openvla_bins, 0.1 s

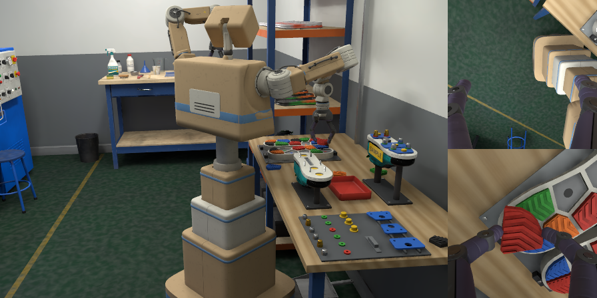R 455 -42 1972, 5 96 28, -82 -12 56, 47, tips 0 -32 146, 0 31 146. L -38 -421 2238, 2 95 30, 68 20 -70, 126, tips 0 75 146, 0 -74 147. Base. Camera 649, -2 -95 -30

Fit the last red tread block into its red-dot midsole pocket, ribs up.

129 129 129 127 93 115 65 128 128 128 128 128 128 128 128 128 128 128 128 255 128 128 128 128 128 128 128 128 128
